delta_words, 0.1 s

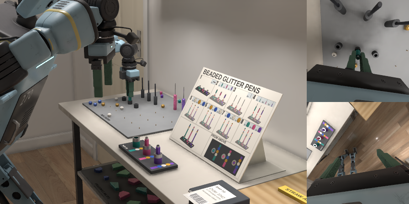R -132 321 1177, 0 100 0, -11 0 -99, 110. L -110 596 2052, 0 100 0, 49 0 -87, 14. Base. Camera 1454, 0 30 96, 100 0 0

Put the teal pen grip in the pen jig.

R right 0 L up 16 near 3 tipaway 0 close 3
